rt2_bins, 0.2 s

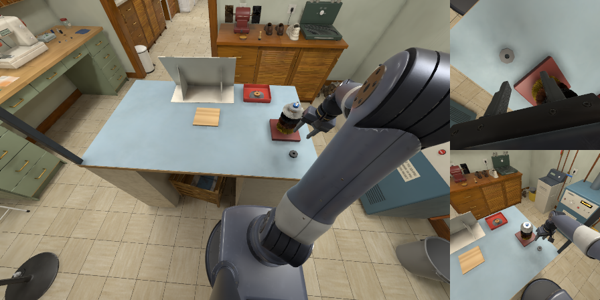R 470 -155 983, 12 18 -98, 36 91 21, 54. Base. Head 4 56. Camera 12 158 1492, 56 4 -83, 7 -100 0

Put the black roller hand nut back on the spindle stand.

0 118 127 118 111 134 187 131 128 128 128 128 128
